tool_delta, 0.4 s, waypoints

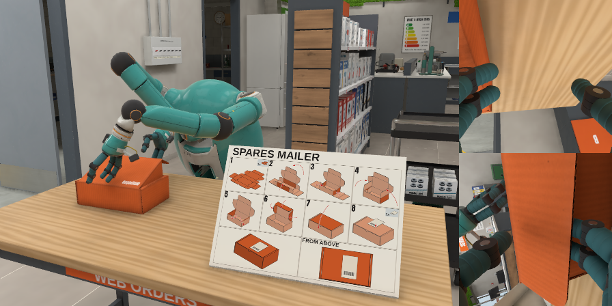R -302 368 1476, -34 36 -87, 14 93 34, 42, tips 0 -30 146, 12 29 147, -12 29 146. L -405 374 1243, -51 86 -1, -29 -18 -94, 66, tips 0 42 145, 12 -41 146, -12 -41 147. Base. Camera 501, 0 24 97, 100 1 0

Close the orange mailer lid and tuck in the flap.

R499485491504500500485t500508500i500492500m500492500 L515496527499500500501i500500500m500500500
